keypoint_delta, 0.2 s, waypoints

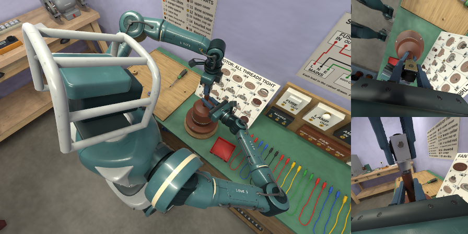R 131 666 508, -62 0 78, 78 1 62, 22. L 132 596 507, 0 100 -1, 52 1 86, 33. Base. Camera 928, -3 85 52, 100 3 0

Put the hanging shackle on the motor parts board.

R500500499509500508491500493 L499494501496500492506500509 B500500500
